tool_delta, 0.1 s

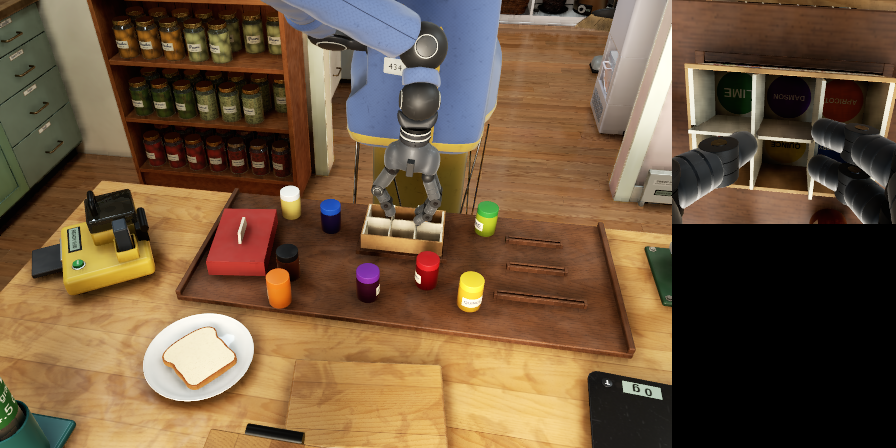R 127 758 996, -6 100 2, 98 6 -19, 40, tips 0 -32 177, 15 30 178, -15 30 178. Base. Camera 1714, -2 62 78, 100 3 0

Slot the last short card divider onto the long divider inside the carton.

R500500509500500500501t500500500i500501500m500500500 B500500500
